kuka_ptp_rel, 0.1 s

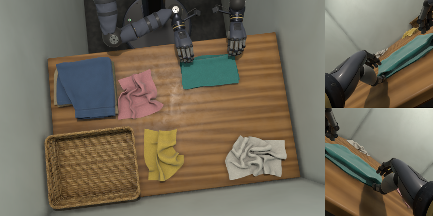R joints 50 8 -99 110 -31 -100 91, 457 85 43, 66 6 -75, 75 7 66, 35, tips 15 21 124, 21 71 126, 4 72 125, -12 73 121, -28 74 109. L joints -28 36 7 127 22 -19 14, 465 291 43, 65 -14 -75, -73 15 -66, 36, tips 15 -21 125, 21 -72 125, 4 -71 125, -13 -72 122, -27 -74 110. Torso joints 641. Base. Camera 784 -112 1169, -9 2 -100, 19 98 0

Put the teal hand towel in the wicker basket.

R: PTP_REL {A1 -0.27, A2 -0.14, A3 2.67, A4 1.43, A5 3.27, A6 -0.38, A7 -2.33}
R: GRIP(35.4)
L: PTP_REL {A1 0.50, A2 1.48, A3 0.73, A4 1.71, A5 1.05, A6 -4.33, A7 1.11}
L: GRIP(35.9)
